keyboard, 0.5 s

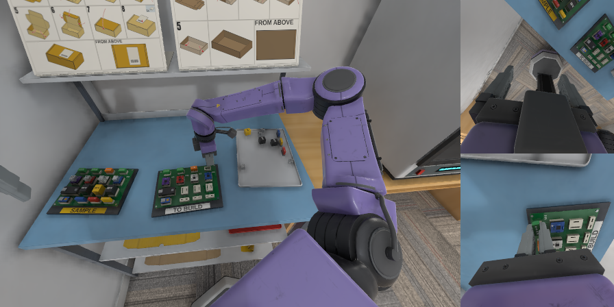R -79 507 424, 1 100 0, 25 0 -97, 13. L -397 262 119, 0 100 0, 82 0 58, 94. Base. Head -35 48. Camera 571, 0 74 67, 100 0 0

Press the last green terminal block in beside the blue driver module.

R> a6 f8 s2 e2 x13
